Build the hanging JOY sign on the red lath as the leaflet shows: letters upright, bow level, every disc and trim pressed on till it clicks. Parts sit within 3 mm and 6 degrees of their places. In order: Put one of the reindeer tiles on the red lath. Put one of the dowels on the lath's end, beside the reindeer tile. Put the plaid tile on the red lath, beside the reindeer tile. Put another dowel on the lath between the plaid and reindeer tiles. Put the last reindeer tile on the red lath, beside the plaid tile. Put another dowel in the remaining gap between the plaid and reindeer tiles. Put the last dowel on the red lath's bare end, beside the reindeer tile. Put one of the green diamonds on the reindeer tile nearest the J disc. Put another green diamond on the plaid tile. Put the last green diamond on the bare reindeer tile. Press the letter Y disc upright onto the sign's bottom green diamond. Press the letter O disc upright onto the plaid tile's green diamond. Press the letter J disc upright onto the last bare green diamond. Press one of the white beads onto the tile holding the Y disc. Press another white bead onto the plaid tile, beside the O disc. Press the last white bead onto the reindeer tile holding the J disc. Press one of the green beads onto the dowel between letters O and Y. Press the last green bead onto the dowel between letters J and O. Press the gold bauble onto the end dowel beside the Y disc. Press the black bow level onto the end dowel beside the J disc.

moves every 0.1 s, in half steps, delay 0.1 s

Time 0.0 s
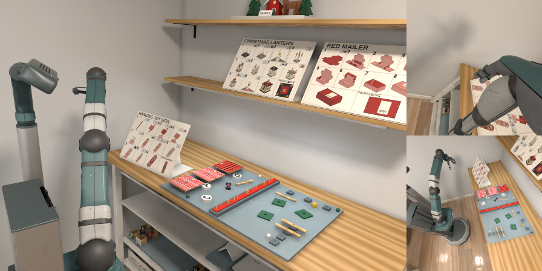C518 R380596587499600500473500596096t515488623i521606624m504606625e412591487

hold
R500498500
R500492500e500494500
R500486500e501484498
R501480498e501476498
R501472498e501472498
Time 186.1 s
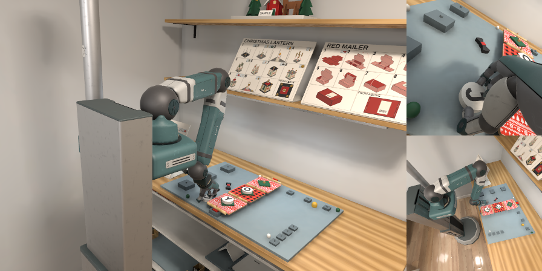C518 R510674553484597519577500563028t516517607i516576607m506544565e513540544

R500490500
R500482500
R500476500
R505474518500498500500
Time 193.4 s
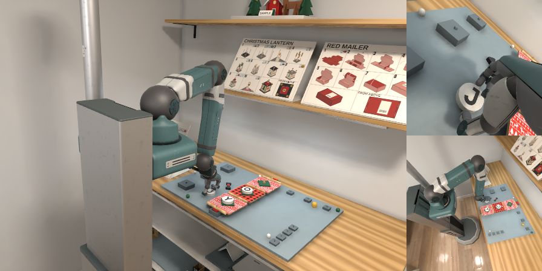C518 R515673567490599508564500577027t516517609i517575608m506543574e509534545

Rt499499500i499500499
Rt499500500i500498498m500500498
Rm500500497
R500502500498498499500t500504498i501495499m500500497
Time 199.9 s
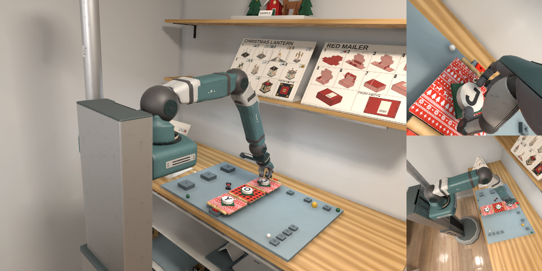C518 R582665586501600497570501572027t516518608i516575607m506545563e529538531

hold
hold
hold
hold
Rt501512496i502488496
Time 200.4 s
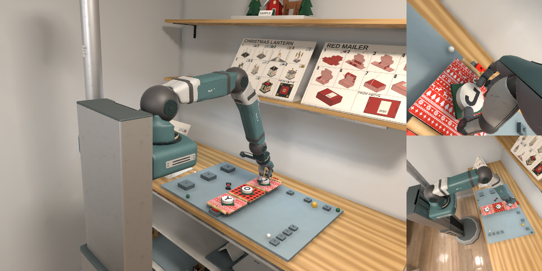C518 R581664586502600497570501572027t516518608i516575607m506545563e529537531

Rt500504499i500496499
Rt500499500i500501500
Rt499496501i499503500
Rt499494504i499506504
Rt499493507i499507508m500499505
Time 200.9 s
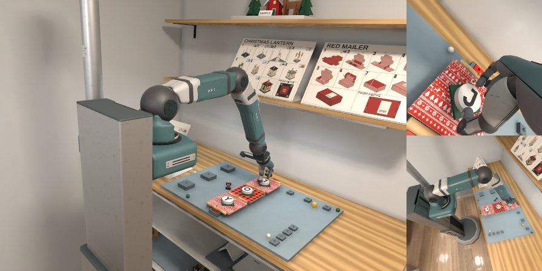C518 R582664586502600498570501572032t516515609i516578609m506545563e529537531

Rt499496505m500500506
Rt500498502i500502503m500500506
Rm500500506
Rm500499505
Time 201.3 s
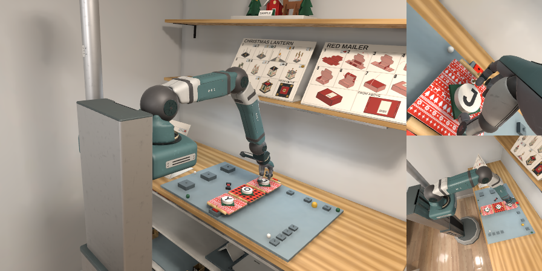C518 R582664586502600498570501572038t515510614i515583615m506544570e529537531

hold
hold
R500480500m500500501
R500462500
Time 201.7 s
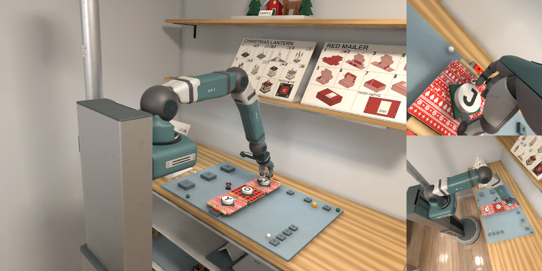C518 R582662586502600497570501572038t515510614i515583615m506543574e528536531

R500466500
hold
hold
hold
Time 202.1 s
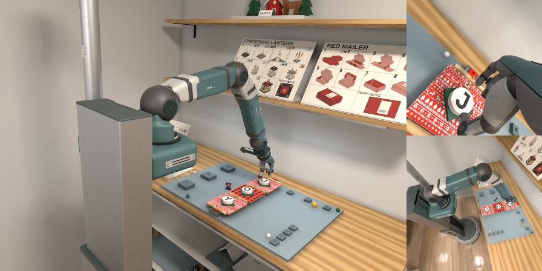C518 R582658586502600498570500572038t515510614i515583615m506543574e528532530

hold
R496492451495496497500t501504496i501494493
R490486403490494493500t502512493i502489493
R487486379487494491500t501512493i501489494
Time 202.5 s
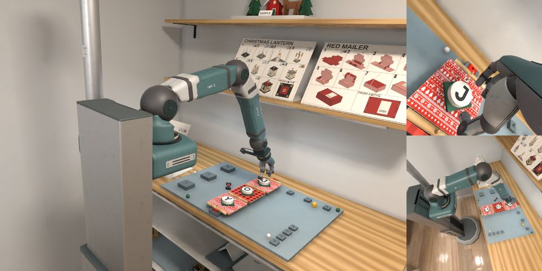C518 R581657577504600494568501573030t516515610i516577609m506543574e529527527

R488492377487494491500t501509496i501491498
R488498377486494492500t500503499
R488500377486496492500
R488500374487496491500
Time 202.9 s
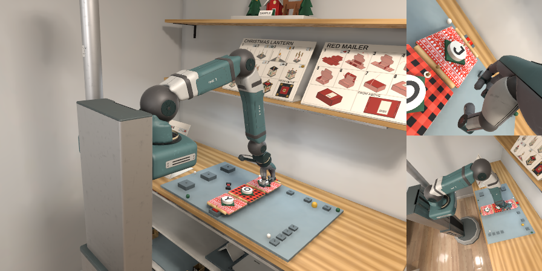C518 R578656552511598485565504575017t517523607i517568607m506543574e533519518

R489502373487498491500t500503499i500499500
R491504374487498491500
R491506374485500490500t501503500
R489506373485500490500t500501499i500497499m500500499
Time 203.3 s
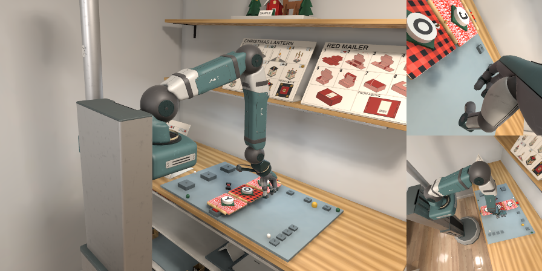C518 R576656526519595477565506576014t517526606i517567607m506543574e538516508

R489508373485502490500t500501500i500500501m500501500
R489512373484504489500t500502499i500497499m500500499
R489516373485504487500t500500501i500501501m500500501
R490526378483504486500i500501500
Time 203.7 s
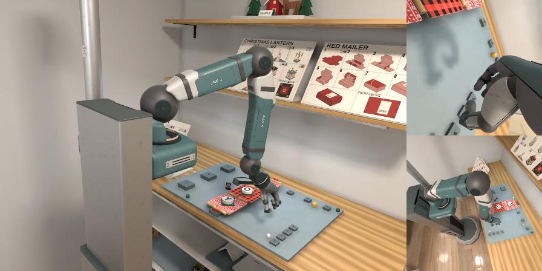C518 R573658500526591466567508574011t517528606i518565607m506543574e544519495

R490534388485506487500
R494524428489504492500
R497508469
R500500493
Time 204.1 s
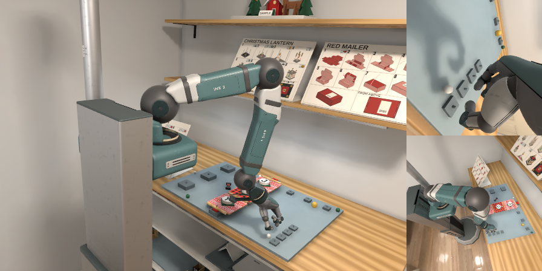C518 R572663485530586459569509571013t517527607i517567608m506543575e548525485

hold
hold
hold
hold
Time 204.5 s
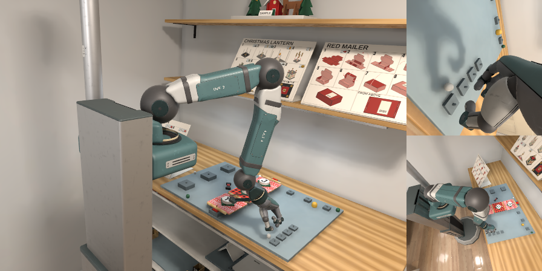C518 R572663485530586459569510571013t517527607i517567608m506543575e548525485

R502500501
hold
hold
hold
R489522509500498500500
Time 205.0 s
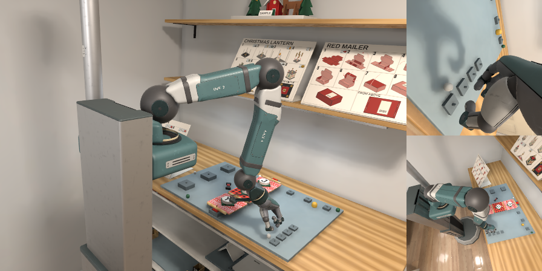C518 R572663485530586459569510571013t517527607i517567608m506543575e548525485

R480544515500494500500
R484546513
R493534507
R499528502
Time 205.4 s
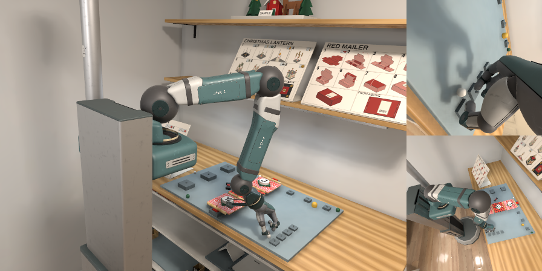C518 R570670487531586460568510573013t517527607i517567608m506543575e550534487

R499524502
R499516502
hold
R498502499
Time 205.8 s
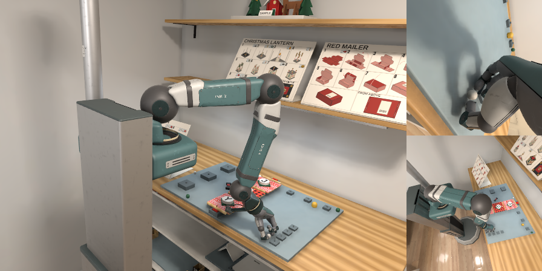C518 R569674487531586460568509573013t517527607i517567607m506543575e551537488

hold
Rt501505500i501495501
Ri501491501
Ri500496501
Ri501495500
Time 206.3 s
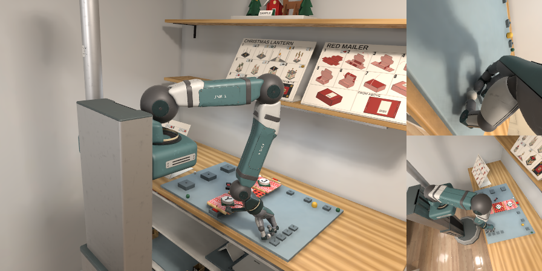C518 R570674488532586460568509573007t518531607i518562608m506543575e551537488

Rt500501500i501495500
Rt500502500
Rt500503500
Ri500499499
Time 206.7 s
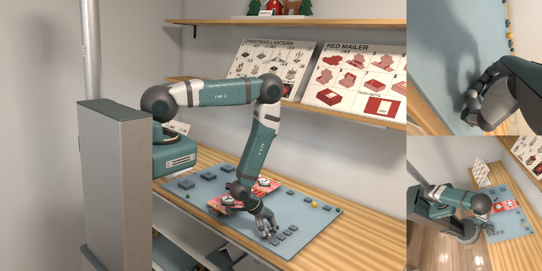C518 R570674488532586460568509573004t518533607i518560609m506543575e551537488

Rt500500499i500497498m500500499
R497504498t500502497i501494497m500500497
hold
Rt501503499m500500497
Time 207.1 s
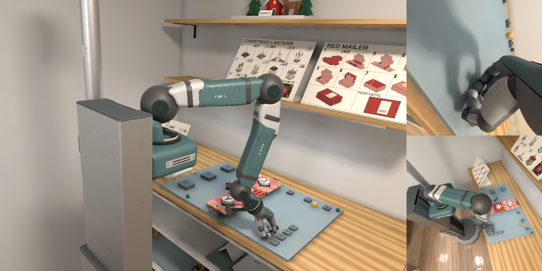C518 R570674487531586460568509573003t518534606i518559607m506543573e551537488

R498494499m500500497
R497486498m500500497
R498476499t500503499i500497499m500500497
R498468503500498500500t500502499i500498499m500500497
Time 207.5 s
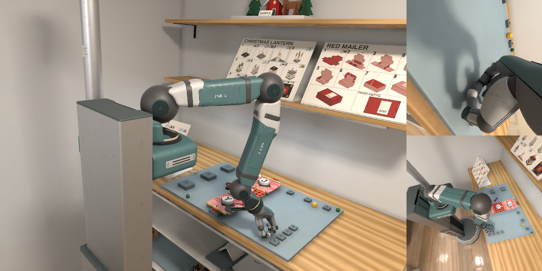C518 R569672487531586460568510573002t518533606i518558607m506544569e550534488

R487456530500490500500t500501499
R473448559500482500500i500498499
R460454585500474500500m500500501
R453470599500470500500
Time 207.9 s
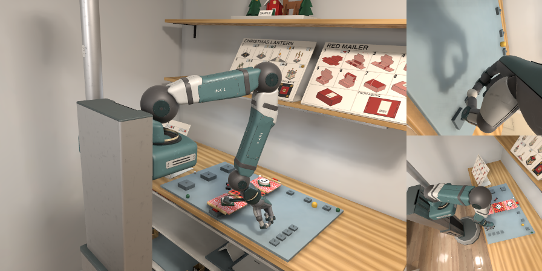C518 R566663495535586463561510579002t518534606i518559608m507544567e546525496

R451482605500466500500t500502499
R450490607500466500500i501497499m500501499
R449492608502466501500t500503499i501496499m500501498
R448496610502466501500
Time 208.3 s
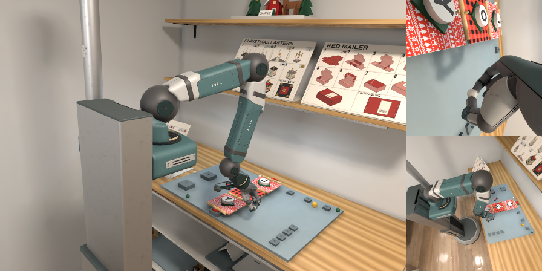C518 R556659516543586472541510591002t518534606i518558608m507544567e537522513

R448500610502466501500i500496498m500500497
R450506607502468501500t500504498i500495498
R456518591502474501500m500501498
R465528568502480501500
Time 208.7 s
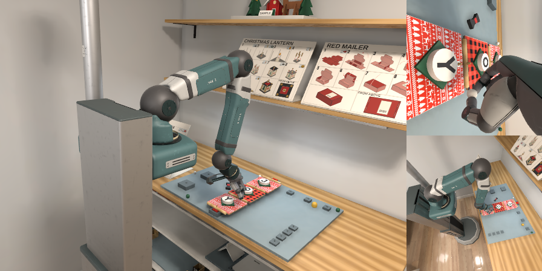C518 R547660538548586482519510598002t518534606i518558608m507544564e527523528

R480522540
hold
Rt500503499i500497498
Rt500502500m500499502
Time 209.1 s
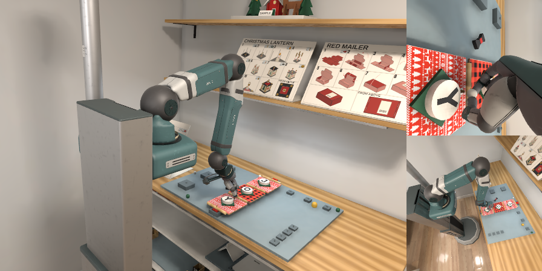C518 R543663545549586485513510599003t518534606i518558608m507545563e525525531

Rm500499503
Rm500499503
Rm500499503
R500500500
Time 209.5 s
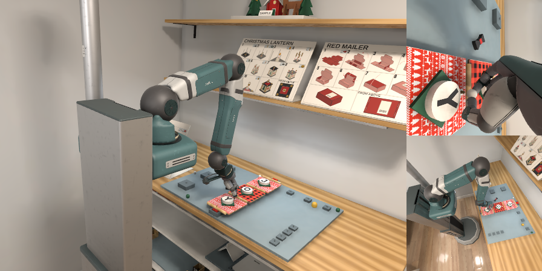C518 R543663545549586486513509599003t518533607i518558608m507544566e524525531

hold
hold
R500502503
R502504504
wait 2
